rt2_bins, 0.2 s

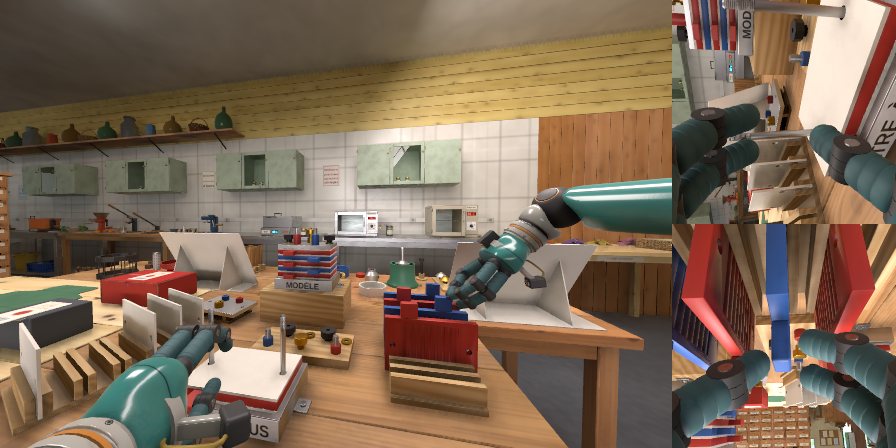R 632 -224 143, 13 69 -71, -98 18 -1, 16, tips 0 -17 143, 12 17 145, -12 17 145. L 465 156 110, 97 6 -23, -23 -2 -97, 29, tips 0 24 146, 12 -22 147, -12 -22 146. Base. Head 1 1. Camera 198 1 292, 100 1 -2, 1 -100 0

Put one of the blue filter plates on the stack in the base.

0 129 136 120 128 128 128 221 128 126 129 128 129 129 128 129 129 136 122 156 118 154 119 195 128 128 128 128 128 128 128 128 128 128 128 128 128 128
